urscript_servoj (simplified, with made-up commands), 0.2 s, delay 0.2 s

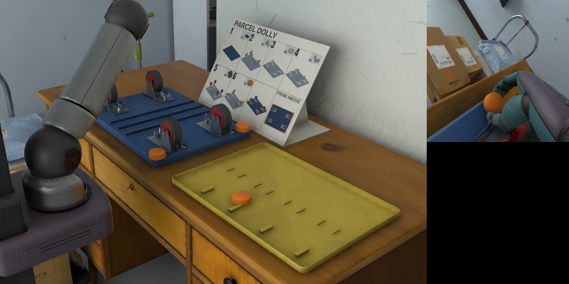R joints -22 50 44 76 3 49 -71, 361 497 39, 0 0 -100, -48 88 0, 37, tips 16 21 124, 24 73 126, 6 72 125, -10 43 55, -22 42 50. Torso joints 523. Base. Camera -258 -977 661, 54 71 -44, 80 -60 0
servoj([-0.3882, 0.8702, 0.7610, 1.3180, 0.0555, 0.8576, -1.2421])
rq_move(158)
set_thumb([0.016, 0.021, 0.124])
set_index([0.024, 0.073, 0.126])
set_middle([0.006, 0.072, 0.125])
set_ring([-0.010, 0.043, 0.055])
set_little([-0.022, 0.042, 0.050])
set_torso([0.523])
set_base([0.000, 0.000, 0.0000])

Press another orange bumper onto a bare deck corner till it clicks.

servoj([-0.3889, 0.8661, 0.7613, 1.3130, 0.0558, 0.8651, -1.2392])
rq_move(105)
set_thumb([0.015, 0.010, 0.124])
set_index([0.024, 0.083, 0.126])
set_middle([0.006, 0.082, 0.126])
set_ring([-0.010, 0.041, 0.058])
set_little([-0.021, 0.040, 0.053])
set_base([0.000, 0.000, 0.0001])
